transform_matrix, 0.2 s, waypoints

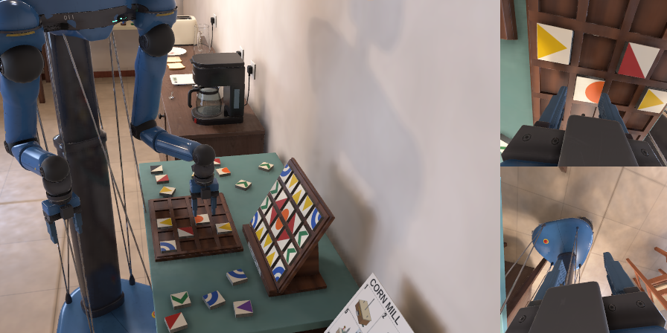R 220 -222 132, 0 0 -100, 0 -100 0, 66. L 293 240 55, 0 -1 -100, -47 -88 1, 55. Base. Camera 1469 -650 1059, -64 60 -49, 67 74 4
right matrix: 1.000 0.004 0.002 0.220 0.004 -1.000 0.000 -0.222 0.002 0.000 -1.000 0.132; gripper: 0.066
left matrix: 0.881 -0.472 -0.002 0.293 -0.472 -0.881 -0.005 0.240 0.001 0.005 -1.000 0.055; gripper: 0.055
base: 0.000 0.000 0.000

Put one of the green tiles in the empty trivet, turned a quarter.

left matrix: 0.879 -0.478 -0.008 0.298 -0.478 -0.878 -0.007 0.274 -0.003 0.010 -1.000 0.066; gripper: 0.066
